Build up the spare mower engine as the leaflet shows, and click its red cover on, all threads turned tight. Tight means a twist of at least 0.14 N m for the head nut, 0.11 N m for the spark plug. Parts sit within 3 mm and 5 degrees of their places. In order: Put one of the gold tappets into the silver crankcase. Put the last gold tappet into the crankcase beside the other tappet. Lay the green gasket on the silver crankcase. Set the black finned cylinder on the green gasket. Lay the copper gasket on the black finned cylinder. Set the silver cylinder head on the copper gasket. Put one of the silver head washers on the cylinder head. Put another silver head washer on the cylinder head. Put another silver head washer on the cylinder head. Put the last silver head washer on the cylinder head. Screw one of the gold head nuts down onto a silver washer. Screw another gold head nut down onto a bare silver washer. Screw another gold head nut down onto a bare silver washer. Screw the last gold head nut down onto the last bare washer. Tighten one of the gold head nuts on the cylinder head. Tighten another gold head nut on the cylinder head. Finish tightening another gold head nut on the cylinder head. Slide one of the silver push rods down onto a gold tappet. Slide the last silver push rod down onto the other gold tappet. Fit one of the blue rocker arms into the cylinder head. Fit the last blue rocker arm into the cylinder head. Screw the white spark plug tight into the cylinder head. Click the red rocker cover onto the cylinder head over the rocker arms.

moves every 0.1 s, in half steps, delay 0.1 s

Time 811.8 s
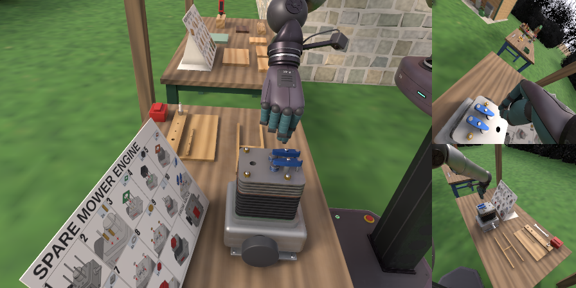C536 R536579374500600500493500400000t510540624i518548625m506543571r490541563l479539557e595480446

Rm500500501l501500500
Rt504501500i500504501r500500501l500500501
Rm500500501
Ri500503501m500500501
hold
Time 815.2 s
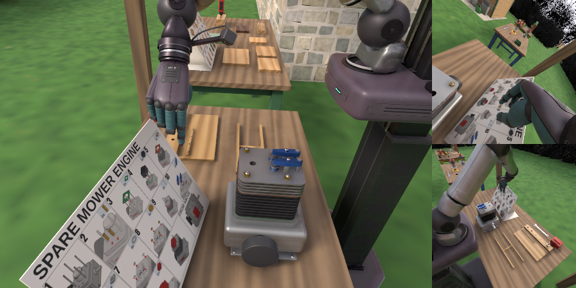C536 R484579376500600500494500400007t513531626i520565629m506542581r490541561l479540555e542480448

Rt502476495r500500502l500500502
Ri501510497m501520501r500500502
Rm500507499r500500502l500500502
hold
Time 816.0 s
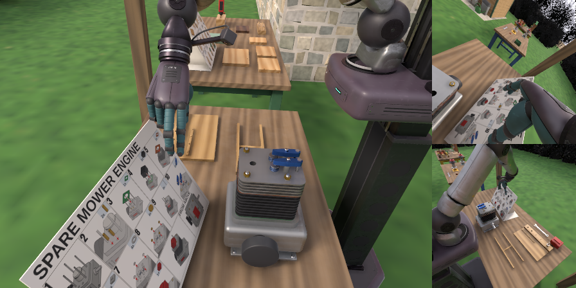C536 R484579376500600500494500400096t515490623i524604625m506604625r490541566l479540559e542480448

R544500597500534500500t500511500i500488500m500488500
R554508621500542500500t500512500i500488500m500488500
R555516634500546500500t500513500i500489500m500488500
R550520641500550500500t500512500i500488500m500488500
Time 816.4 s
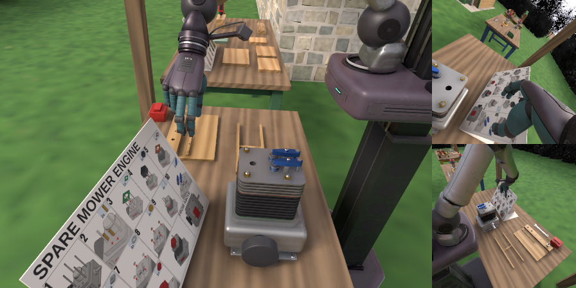C536 R490580391500600500475500403059t515511625i524585625m506586625r490540566l479539560e550474456

R538522644500550500500t500510500i500488500m500488500
R524522647500552500500t500499500i500499500m500499500
R506524648500550500500t500505499i500497499m500497499r500500498l500500498
R487522647500550500500t500499500i500499500m500499500r499500500l501500500
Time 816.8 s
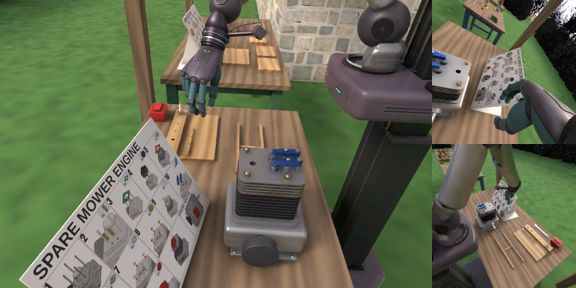C536 R496583411500600500452500412038t515520625i524574626m506575625r490540566l479539560e560469468

R468522646500548500500t500504499i500495499m500496499r500500499l500500499
R456522643500548500500t500505499i500496500m500496500r500500497l500501498e506512536
R449524638502546501500t500499500i500501500m501500500r500500501l500500501e495516531
R450528626502544501500t500503500i500499500m500499500r500500501l500500501e489520529
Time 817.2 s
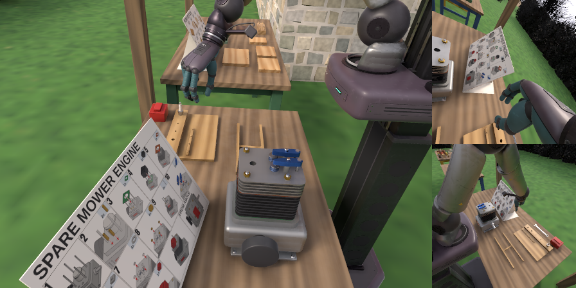C536 R492587435500600499430499428034t515523624i524571625m506572625r490540565l479539558e565470477

R459530603502536501500t500498500i500501500m500501500r500500502e484524530
R470530577500526500500t500504500i500498500m500498500r500500499e484524526
R483520545500514500500t500505499i500497500m500497500r500500497l501500497e488518516
Re494510508
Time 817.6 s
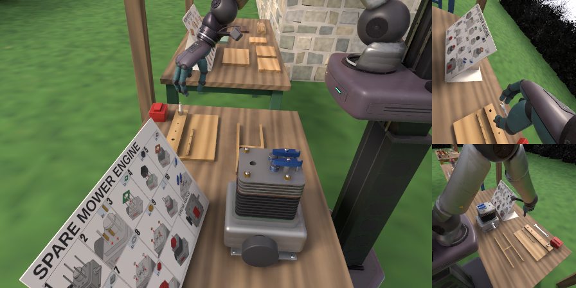C536 R484592454500600500416500446031t515525624i524571625m506572625r490540565l478539559e563473481

Rt500498501i500500501m500500501r500500502l500500501
Ri500501500r500500502l500500502
Rr500500502
Rr500500501l500500501
hold
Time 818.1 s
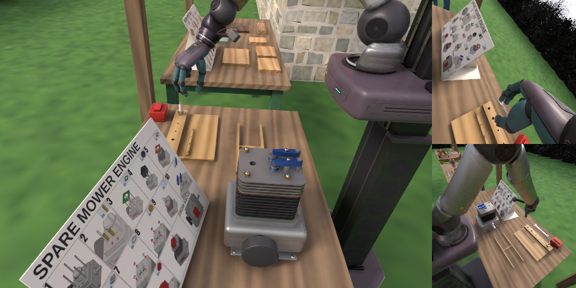C536 R483593455500600500415500447031t515524625i524570625m506571626r490540565l479539559e562474483

hold
R502498497
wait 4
R500500500500502500500
R490504510499508502500
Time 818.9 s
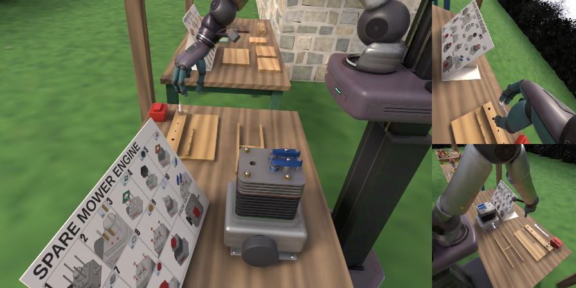C536 R483593455500600500415500447031t515524625i524570625m506571626r490540566l478539560e562474482

R467512533498522503500
R437526568497544508500
R414542608496566509500
R406564647494586508500
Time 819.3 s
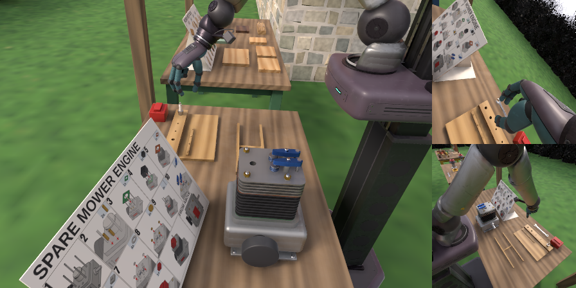C536 R480594457499600499412498453031t515524625i524570625m506571626r490540566l478539560e560477484

R418582679495600507500e456592567
R442600697497608500500e461602570
R477610696499606494500e468606570
R506610675500596490500e475600560
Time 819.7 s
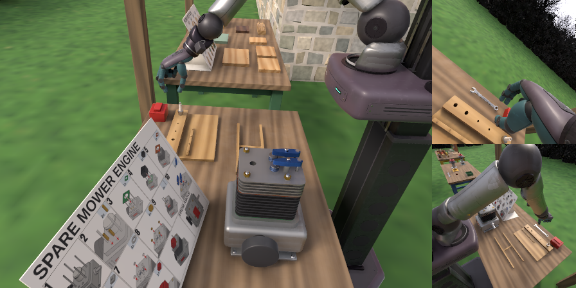C536 R464606484494600498400494505031t515524625i524570625m506571626r490540566l478539560e553489493

R523596641501578488500e481586548
R527570594501556491500e488560531
R521540554502532494500e493536517
hold
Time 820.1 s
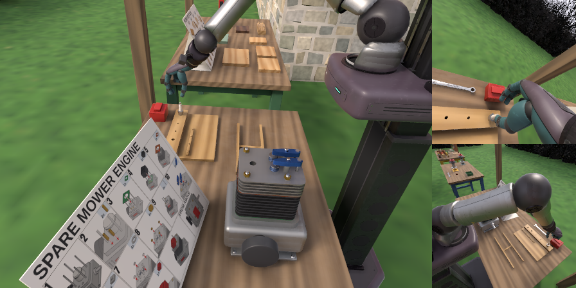C536 R466622509499600499413500549031t515524625i524570625m506571626r490540566l478539560e550503501

hold
hold
hold
hold
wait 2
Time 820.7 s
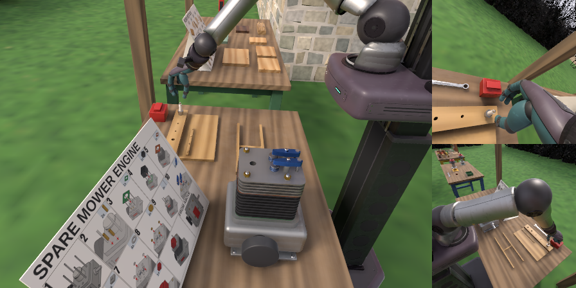C536 R467624512500600500416500554031t515524625i524570625m506571626r490540566l478539560e549505502

R501520498
R501542498
R501562498
R501568498502502501500
R501566498
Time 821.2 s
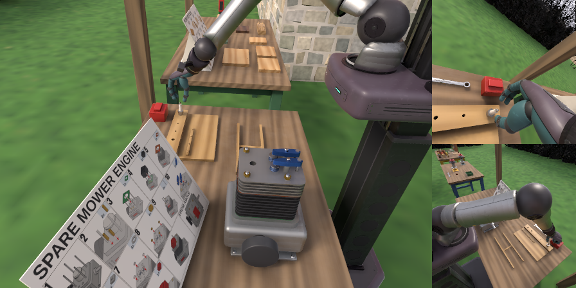C536 R467628511500600500416500554031t515524625i524570625m506571626r490540566l478539560e548509503

R501562498
R501552498
R503540500e495544511
R503524500
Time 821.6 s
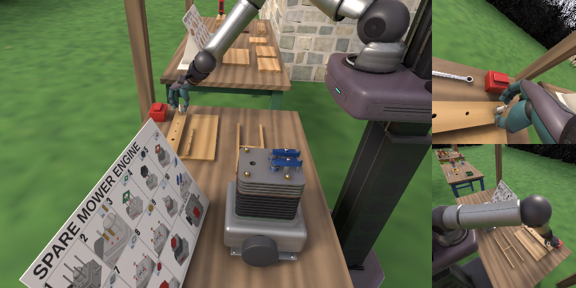C536 R467640511500600500417500555031t515524625i524570625m506571626r490540566l478539560e546518505

hold
hold
hold
Rt500506500i500496501m500494500
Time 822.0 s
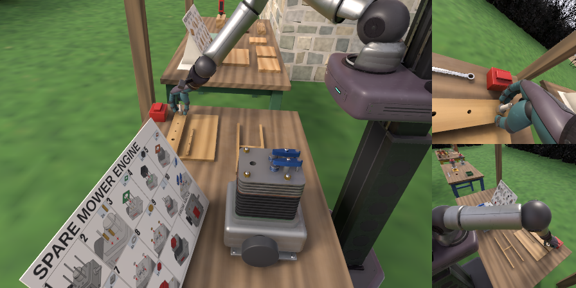C536 R467643512500600501417500555031t515524625i524570625m506571626r490540566l478539560e546521506

hold
Rt500506499i500495500m500494499
Rt500506500i500493500m500494500
Ri500493500m500495500
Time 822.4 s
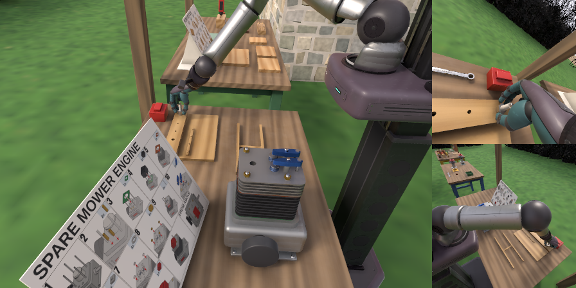C536 R467643512500600500417500555020t515530624i524565626m506564625r490540566l478539560e546522506

Rt500499500i500494500m500498500
Rt500504499i499497499m500498499
Rt501511497i499497498m500496498r500501498l501500498
Rt502517494i499495497m500495497r500500497
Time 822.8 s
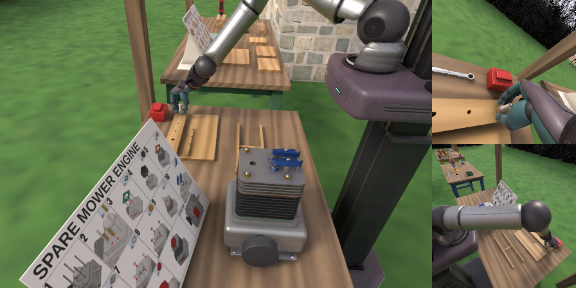C536 R467643512500600500417500555017t515529625i524561626m506562626r490540566l478539560e546521506

Rt502516495l501500497
Rt501515495i499491497m500492497r500500497
R501490498t501514496r500500497l501500497
R501478498i498491498r500500497
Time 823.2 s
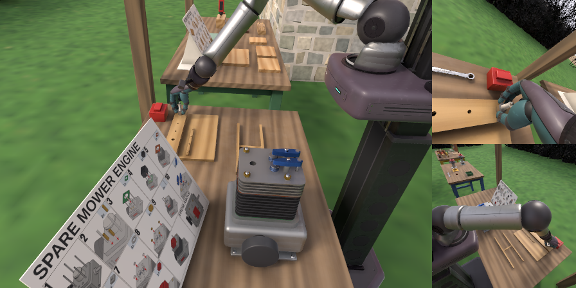C536 R467643512500600500417500555015t515532624i524562625m506563625r490540563l479539557e546522506

R501462498
R502454501r500500497l500500498
R503462500
hold
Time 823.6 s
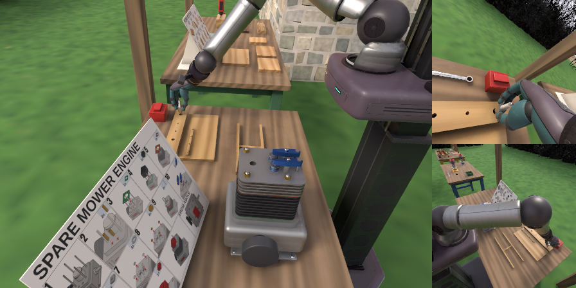C536 R467639511500600501417500555015t515532624i524562626m507562625r490540560l479539554e546518505

R501490498m499493497r500501498l500501498
hold
hold
Rr499501499l500501499
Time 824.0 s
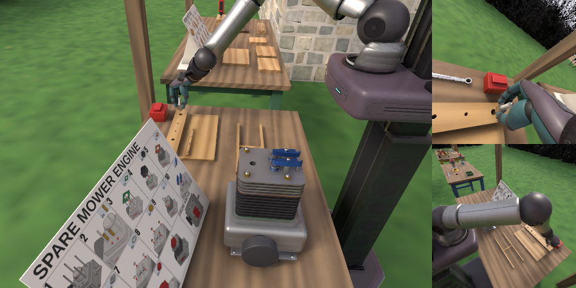C536 R467636512500600500417500555015t515532624i524562626m506562625r491541557l479540552e546515505

R503482500
R503456500
R501420498r500502499l500501500e516436484
R501388498e524412476
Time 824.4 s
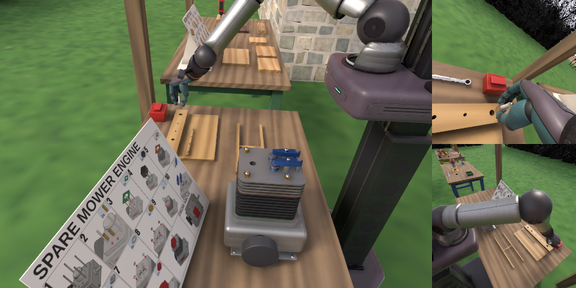C536 R467632512500600500417500555015t515532624i524562626m506562625r490541556l478541551e547513504

R502368497e533400470
R503358500
R504354498
R503354495
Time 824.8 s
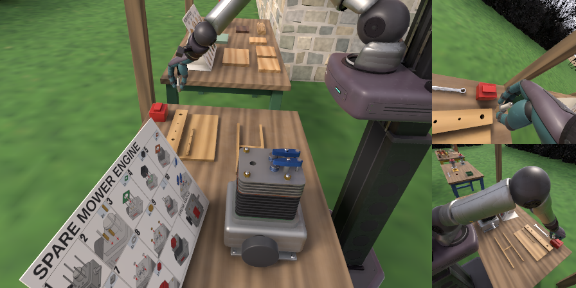C536 R467615512500600501417499555015t515532624i524562626m506562625r490543556l478542551e552498500

R511362478498496499500
R523380453498490499500
R535410419498482499500
R548446394500476500500
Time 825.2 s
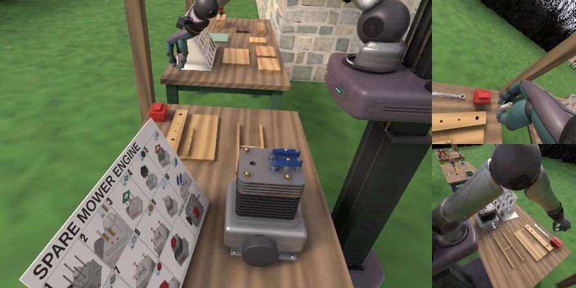C536 R468591508500600500415500553015t515532624i524562626m506562625r490543556l478542551e561484496

R554476374500474500500
R559492368500472500500
R560498366500472500500
R560500366498472499500
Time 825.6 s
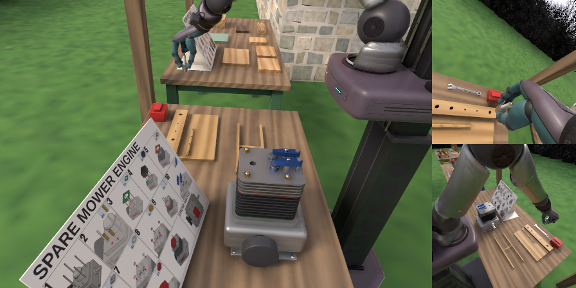C536 R476586488500600501408499540015t515532624i524562626m506562625r490543556l478542551e567475488

R560500366498472499500e515472462
R560500366498472499500e515478469
R560500366500472500500e511482471
R560500366500472500500e507484473
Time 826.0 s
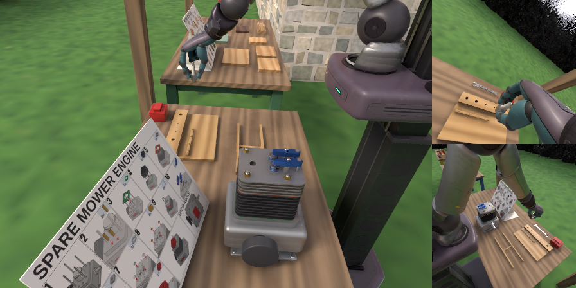C536 R486586467500600500403500525015t515532624i524562626m506562625r490543556l478542551e569469481

R560500366500472500500
R560500366498472499500
R562500367498472499500
R562500367498472499500e488494472
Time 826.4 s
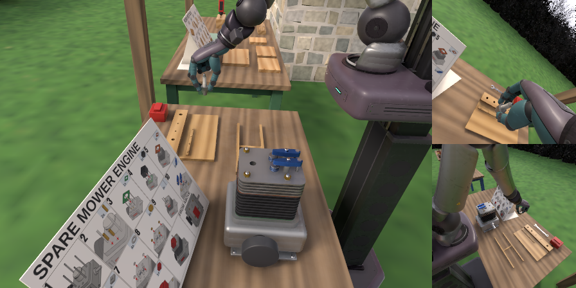C536 R495586445500600500401500510015t515532624i524562626m506562625r490543556l478542551e570467477

R560498369500472500500e482498473
R559498368500472500500
R559498368500472500500
R559500368498472499500
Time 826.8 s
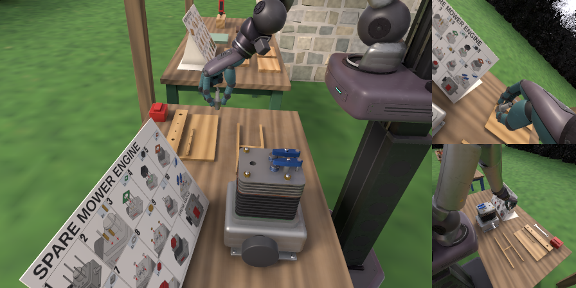C536 R504586424500600500400500495015t515532624i524562626m506562625r490543556l478542551e568466472

R559498368497472500500e463510459
R560498369500472500500e458514458
R562498367500472500500
R562500367500472500500
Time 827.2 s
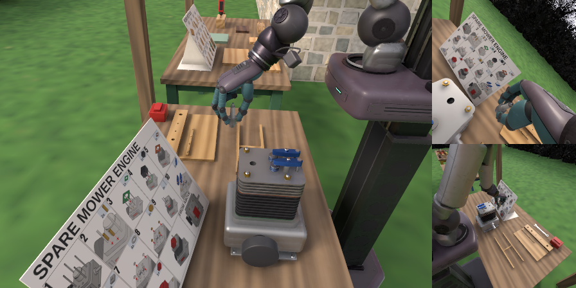C536 R513586403500600500402500479015t515532624i524562626m506562625r490543556l478542551e562467465

R556506378498474499500
R548518397497476500500
R535526427497484500500
R522532459
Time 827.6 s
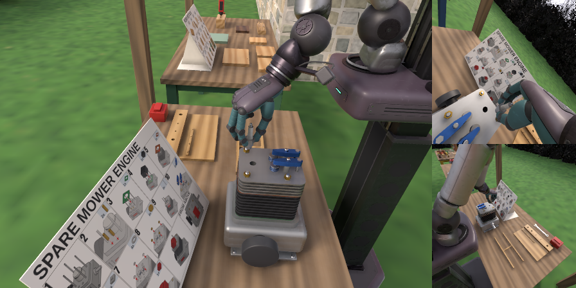C536 R521588383500600500406500466015t515532624i524562626m506562625r490543556l478542551e554470456

R513526482500496500500
R505516496
hold
hold
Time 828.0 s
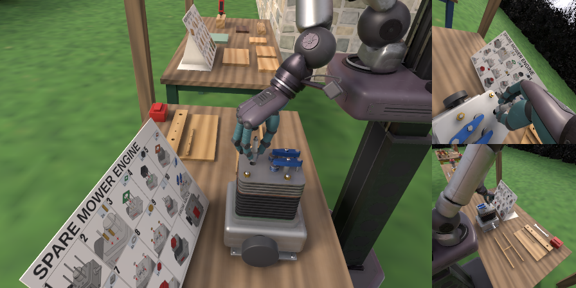C536 R523592379500600500407500463015t515532624i524562626m506562625r490543556l478542551e548475452

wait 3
R502498504
R501498506
hold
hold
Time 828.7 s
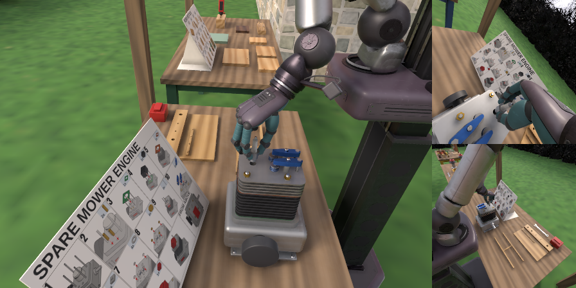C536 R523592380500600500407500463015t515532624i524562626m506562625r490543556l478542551e548475452

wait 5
R503502502
R504506501
R504512501
R504512501
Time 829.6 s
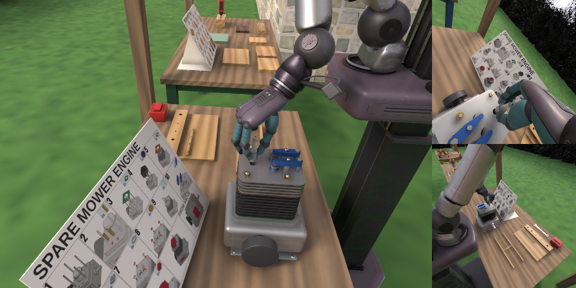C536 R523593380500600500407500463015t515532624i524562626m506562625r490543556l478542551e548475452

R503514502
R502512504
hold
hold
